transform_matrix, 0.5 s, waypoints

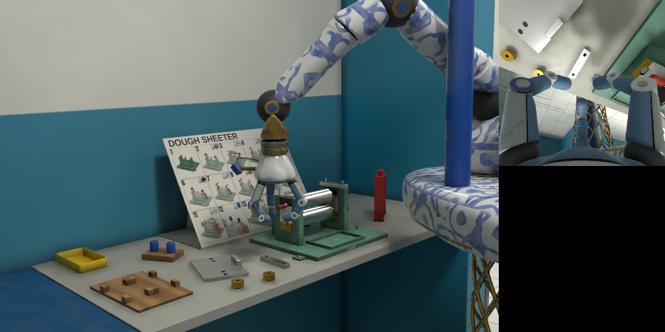R 70 510 98, 0 1 -100, 48 -88 -1, 36, tips 0 -26 133, 23 13 133, -22 13 133. Base. Camera -1122 774 407, 97 -17 -15, -18 -98 -3
matrix: 0.879 0.477 -0.004 0.070 0.477 -0.879 0.005 0.510 -0.001 -0.006 -1.000 0.098; gripper: 0.036; thumb: 0.000 -0.026 0.133; index: 0.023 0.013 0.133; middle: -0.022 0.013 0.133
base: 0.000 0.000 0.000

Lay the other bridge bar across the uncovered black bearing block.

matrix: 0.883 0.470 -0.001 0.065 0.470 -0.883 0.011 0.511 0.005 -0.010 -1.000 -0.004; gripper: 0.035; index: 0.023 0.013 0.132
